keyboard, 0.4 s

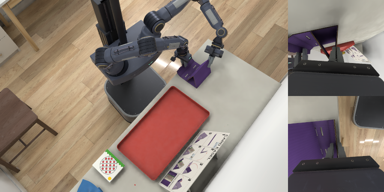R 162 1659 975, 14 98 -13, -73 19 65, 14. L 313 1614 933, -37 58 -72, 71 -33 -63, 2. Base. Camera 1694, -6 91 41, 100 7 0

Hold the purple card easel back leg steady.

R> a4 r19 w4 k5 l5 L> x2
